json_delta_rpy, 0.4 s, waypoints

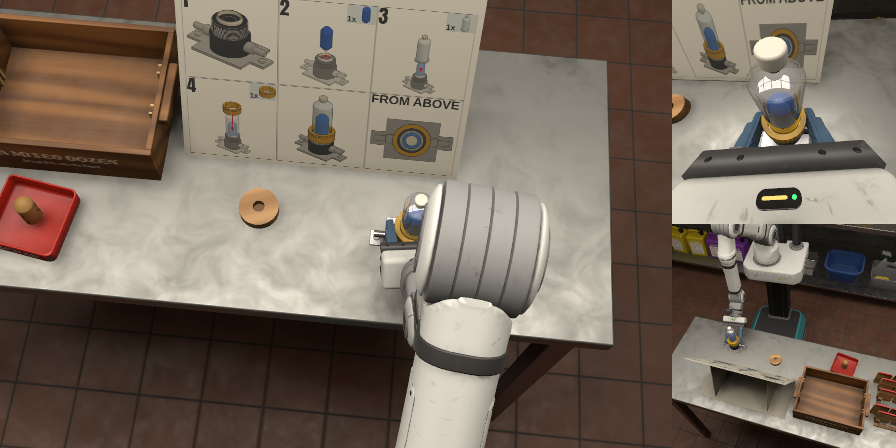R 593 -50 52, 78 5 -62, 6 -100 0, 58. Camera 139 58 1192, 37 0 -93, 2 -100 0

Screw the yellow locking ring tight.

{"arm": {"position": {"x": 0.6, "y": -1.4, "z": -0.3}, "rotation": {"roll": -0.5, "pitch": -0.2, "yaw": -24.1}, "grip": 0.44}}
